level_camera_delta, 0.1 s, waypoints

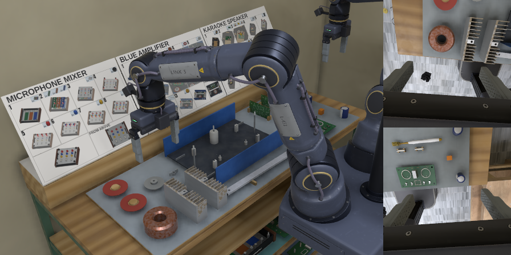R 498 602 1482, 0 100 0, 74 0 67, 110. L -128 603 910, 0 100 0, 73 0 68, 110. Base. Camera 1730, -3 51 86, 100 6 0

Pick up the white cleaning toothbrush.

R498503501500496500500 L502501506501500499500 B500500500
